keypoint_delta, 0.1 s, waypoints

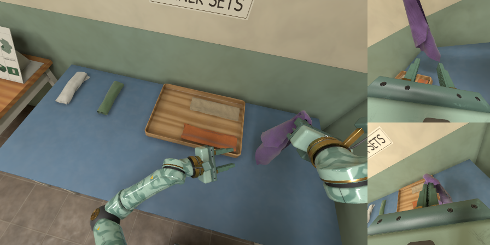R 339 406 262, 20 50 84, 93 18 -33, 2. L 193 599 236, 93 20 31, 15 56 -82, 44. Base. Camera 874, 4 85 53, 100 -5 0

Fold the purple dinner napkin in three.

R499494500497498501505500498 L501506514505487494508475486 B499500500
